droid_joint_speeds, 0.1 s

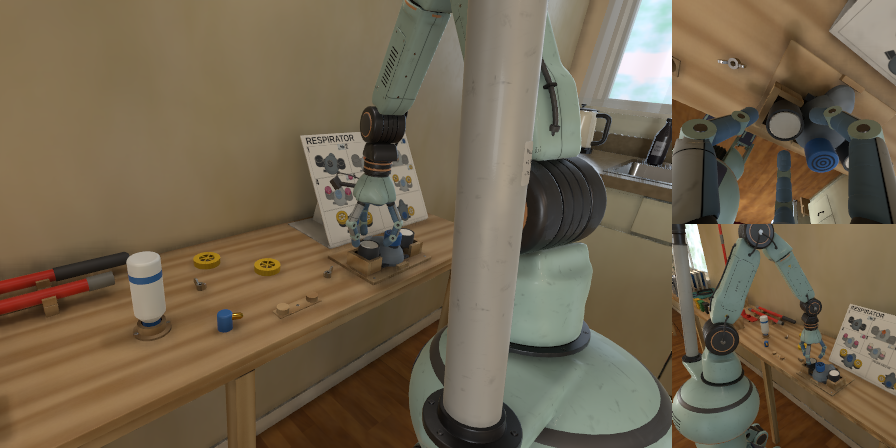R joints 16 15 130 5 28 68, 328 -101 83, -1 0 -100, 2 -100 0, 66, tips 0 -41 146, 35 21 146, -35 20 146. Torso joints 254. Base. Camera -208 497 438, 68 -62 -38, -65 -76 8

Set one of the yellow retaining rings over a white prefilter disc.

[-0.29, -0.09, -0.17, -0.04, 0.24, -0.39, 0.34, 0.000, -0.045, 0.000, 0.035, 0.020, 0.000, -0.035, 0.025, 0.000, 0.000, 0.000, 0.000, 0.00]
